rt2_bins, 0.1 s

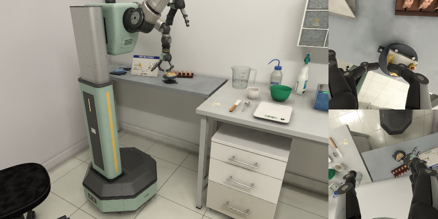R 384 -234 1227, 0 -1 -100, 0 100 -1, 126, tips 0 -75 145, 23 74 147, 0 74 147, -23 74 147. L 465 -49 868, -3 5 -100, 48 -87 -5, 16, tips 0 18 129, 23 -102 129, 0 -16 131, -23 -99 132. Base. Camera -855 -1210 1350, 68 61 -41, 66 -75 -1

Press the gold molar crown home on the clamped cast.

0 128 128 128 128 128 128 0 128 128 128 128 128 128 128 128 128 128 128 128 128 128 127 128 128 128 223 128 128 128 128 128 128 128 128 128 128 128 128 128 128 128
